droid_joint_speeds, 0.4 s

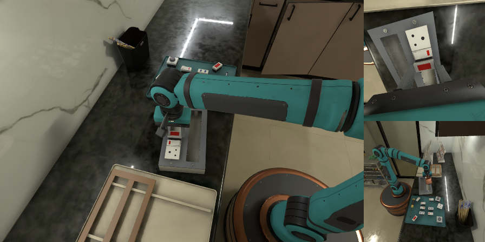R joints 22 -3 109 0 74 71, 577 -207 89, 0 0 -100, 100 -5 0, 49. Base. Camera 513 157 692, 6 -57 -82, -100 -6 -3

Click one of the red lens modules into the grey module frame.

[0.00, 0.01, 0.04, 0.00, -0.05, 0.00, 0.65, 0.000, 0.000, 0.000]
